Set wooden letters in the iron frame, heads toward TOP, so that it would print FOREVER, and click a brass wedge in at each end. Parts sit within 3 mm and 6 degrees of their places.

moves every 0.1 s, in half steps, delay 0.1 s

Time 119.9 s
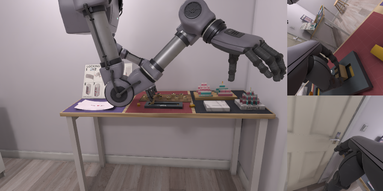C517 R576528370532595498563477425096t515488623i526605624m505606625r484606622l460602603e485542400 L514604561533594489504510599016t515476624i522433626m505455563r488457555l472460550e443507577

L500510500
L500510500
L500508500
L501506502
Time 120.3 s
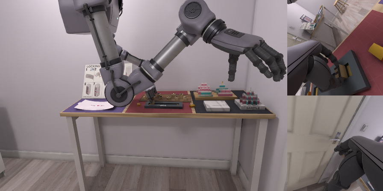C517 R576528370532595498563477425096t515488623i526605624m505606625r484606622l460602603e485542400 L513606561532594489504510599016t515475624i522433626m505455563r488457555l472460550e444509576

L500506500
L500504500
hold
hold
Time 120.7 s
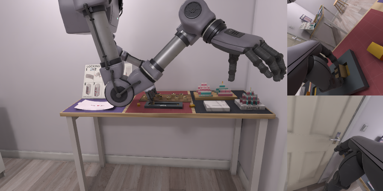C517 R576528370532595498563477425096t515488623i526605624m505606625r484606622l460602603e485542400 L513607561532594489504510599016t515475624i522433626m505455563r488457555l472460550e444510575

L500502500501500497500t502490498i499511497
L500502500501500496500t500498500i500502500
Lt500501500i500499500
hold
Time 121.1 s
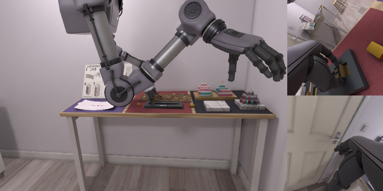C517 R576528370532595498563477425096t515488623i526605624m505606625r484606622l460602603e485542400 L513608561534593489504510599018t515476624i522432626m505455563r488457555l472460550e443510575

Lt500501500
L500500500t500501500i500499500
L500498500501500502500t500505500i500496500
L500494500t501509500i501491499m500501504r500502504l500502504
L500484500499500503500t501511500i501490499m500500506r500501505l500501504
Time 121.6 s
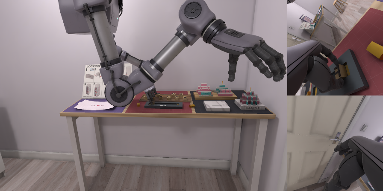C517 R576528370532595498563477425096t515488623i526605624m505606625r484606622l460602603e485542400 L513607561534594490504510599023t515480624i523428626m505455563r488457556l472460551e443510575

L501472502499498503500t500511500i501490500m500500506r500501505l500501504
L506452506501486504500t500506500m500500506r500501506l500501505
L509440510502472508500m500501505
L515452514500454513500r500501504l500501503
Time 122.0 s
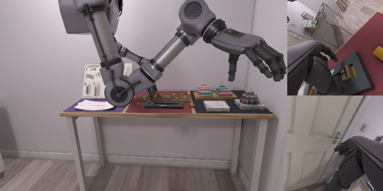C517 R576528370532595498563477425096t515488623i526605624m505606625r484606622l460602603e485542400 L514600562532594492497509600040t515491624i524417626m505456571r489459563l473462557e443503580

L520474517499440517500m500500502
L522492518495430518500l500500501
L524498522495428518500
L522502524493430517500
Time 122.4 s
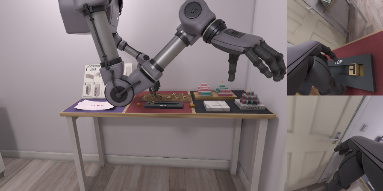C517 R576528370532595498563477425096t515488623i526605624m505606625r484606622l460602603e485542400 L518595566521598502455508589040t515491624i524416626m505456574r489460566l473462559e444491587

L524502524490430516500
L522500524490430514500
L523500526488430514500
L521502527487430512500
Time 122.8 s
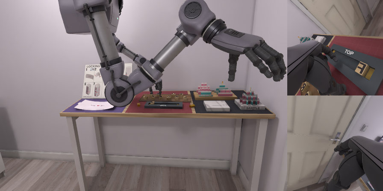C517 R576528370532595498563477425096t515488623i526605624m505606625r484606622l460602603e485542400 L522595571507600502417505556040t515491624i524416626m505456574r489460566l473462559e440493584

L520502529487430510500
L517502528483430507500
L517502528483430505500
L515504529482428503500
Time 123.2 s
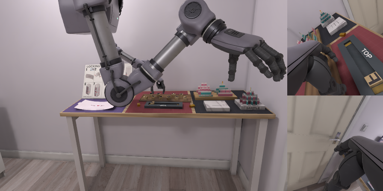C517 R576528370532595498563477425096t515488623i526605624m505606625r484606622l460602603e485542400 L526595576501600492401502510040t515491624i524416626m505456574r489460566l473462559e435500578

L515504529482428502500
L513504529483428499500
L515504529482428497500
L512504526481428493500
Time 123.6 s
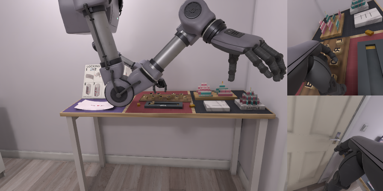C517 R576528370532595498563477425096t515488623i526605624m505606625r484606622l460602603e485542400 L529595581508598480408499460040t515491624i524416626m505456574r489460566l473462559e433507573

L512504524482430491500
L512504524484430490500
L513504523486428488500
L515502521487428485500
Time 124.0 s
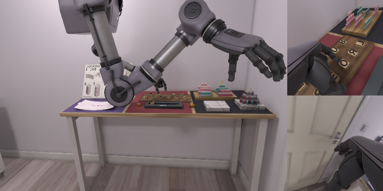C517 R576528370532595498563477425096t515488623i526605624m505606625r484606622l460602603e485542400 L532596586524594476439496421040t515491624i524416626m505456574r489460566l473462559e433513567

L514504517489430485500
L517512516491434484500
L521520512493444485500
L523526506496462489500
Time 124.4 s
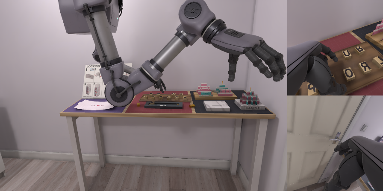C517 R576528370532595498563477425096t515488623i526605624m505606625r484606622l460602603e485542400 L536597590544589486481493402040t515491624i524416626m505456574r489460566l473462559e435522558

L519526500498478494500
L510518499
hold
L500500500
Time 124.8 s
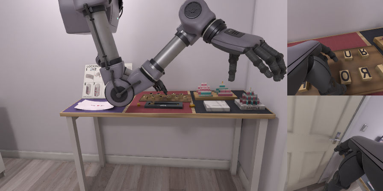C517 R576528370532595498563477425096t515488623i526605624m505606625r484606622l460602603e485542400 L540602591549587491495492400040t515491624i524416626m505456574r489460566l473462559e441529551

hold
L502502499t500499500i500501500
L508510500t500495500i500505500
L514520498502498499500t500492500i499508500
L518528497t500490500i499510500
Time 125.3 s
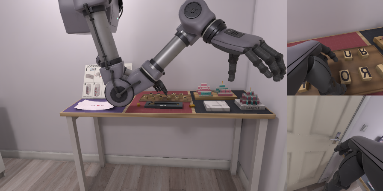C517 R576528370532595498563477425096t515488623i526605624m505606625r484606622l460602603e485542400 L540602591549587491495493400038t515490624i524418626m505456574r489460566l473462559e442530550

L517530495t500490500i499511500
L514524498499500498500t500492500
L510516497t500492500i500505500
L506510498t500501500i500504499
